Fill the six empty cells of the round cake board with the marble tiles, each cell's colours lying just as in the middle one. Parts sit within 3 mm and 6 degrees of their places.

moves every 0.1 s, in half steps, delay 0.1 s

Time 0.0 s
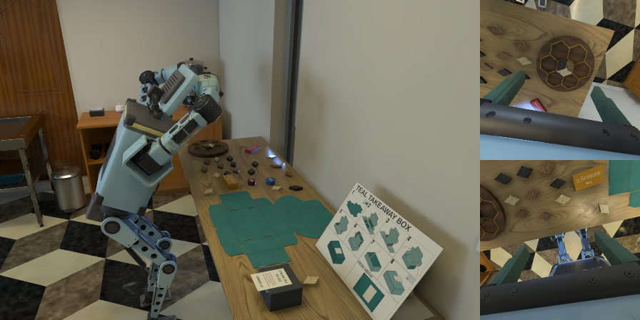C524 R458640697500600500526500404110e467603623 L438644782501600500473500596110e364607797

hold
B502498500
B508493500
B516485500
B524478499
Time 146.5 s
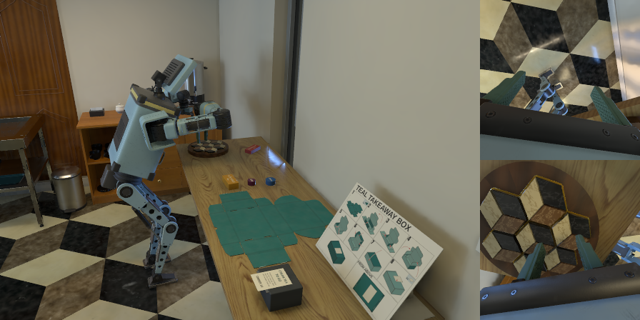C524 R444700780500600500433500426065e478642711 L402702874500600500594500466110e331656904

R533462407500500500540e495486391
R533460407500500500530e487486388
R534464405
R534466405
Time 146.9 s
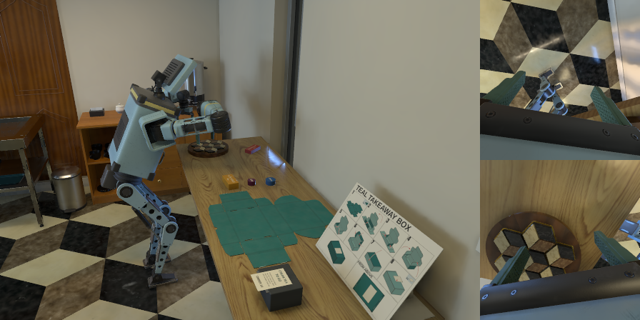C524 R451692759500600501433501426110e476640686 L402702874500600500594500466110e331656904

R530472410
R530480417
R524490435
R514502458e475502456
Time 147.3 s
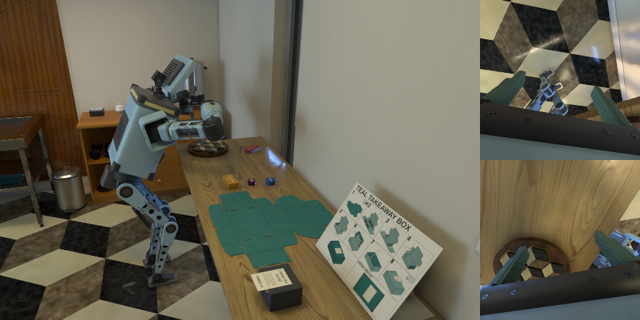C524 R457687741500600501433500426110e468642666 L402702874500600500594500466110e331656904

R507506478e486498479
Re496502495
hold
hold
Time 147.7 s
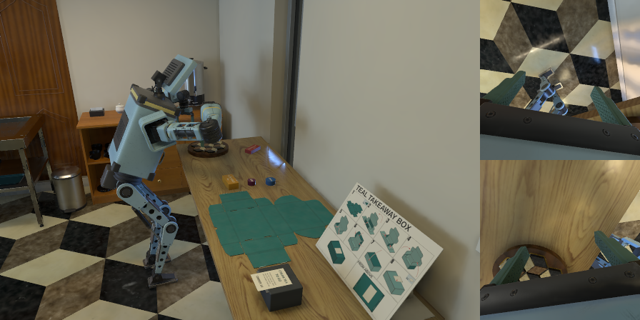C524 R458688738500600500433500426110e466642663 L402702874500600500594500466110e331656904

hold
hold
hold
hold
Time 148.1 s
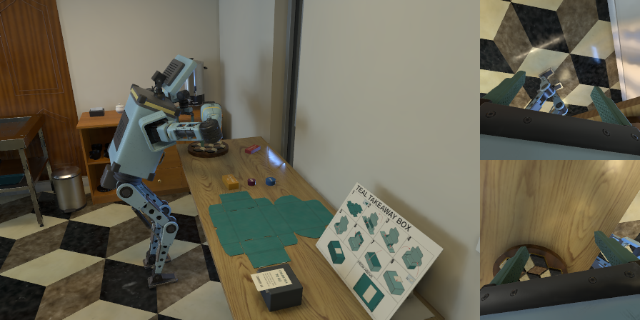C524 R458688738500600500433500426110e467642663 L402702874500600500594500466110e331656904

hold
hold
hold
hold
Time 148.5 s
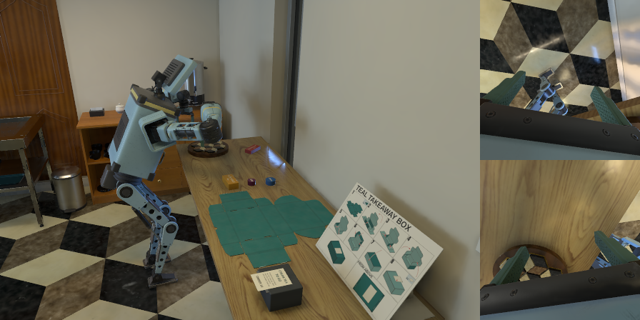C524 R458688739500600500433500426110e467642663 L402702874500600500594500466110e331656904

hold
hold
hold
hold
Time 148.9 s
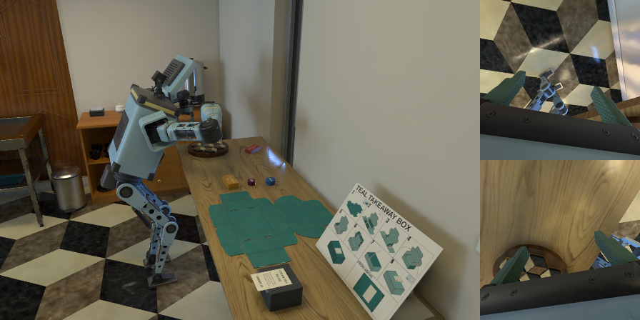C524 R458688739500600500433500426110e467642663 L402702874500600500594500466110e331656904

hold
hold
hold
hold
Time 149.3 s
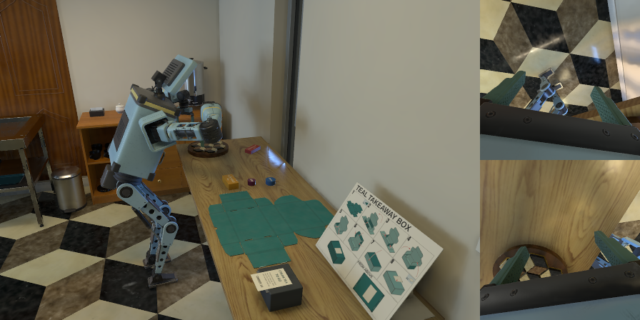C524 R458688739500600500433500426110e467642663 L402702874500600500594500466110e331656904

done
